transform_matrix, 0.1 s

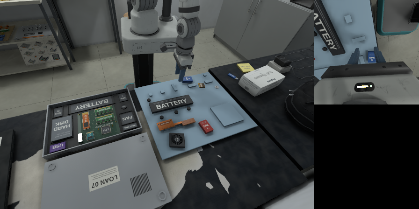R 386 124 69, 0 -1 -100, -100 -3 0, 44. Base. Camera 942 -93 536, -64 13 -76, 17 99 3
matrix: 0.031 -1.000 0.002 0.386 -0.999 -0.031 -0.008 0.124 0.009 -0.002 -1.000 0.069; gripper: 0.044
base: 0.000 0.000 0.000

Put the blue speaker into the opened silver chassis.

matrix: -0.056 -0.998 0.000 0.371 -0.998 0.056 0.001 0.164 -0.001 0.000 -1.000 0.061
base: 0.000 0.000 -0.001
